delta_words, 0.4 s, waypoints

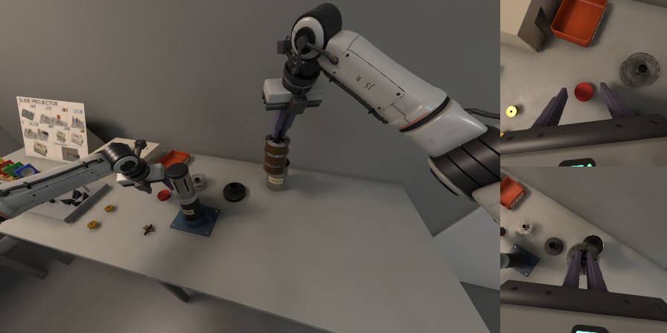R 85 254 442, -8 92 38, 98 0 19, 13. L -354 502 438, -9 91 40, 98 0 22, 74. Base. Head 7 41. Camera 554, 0 66 75, 100 0 0

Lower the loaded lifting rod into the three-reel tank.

R right 26 down 10 away 62 tipaway 0 close 5 L right 0 B500500500
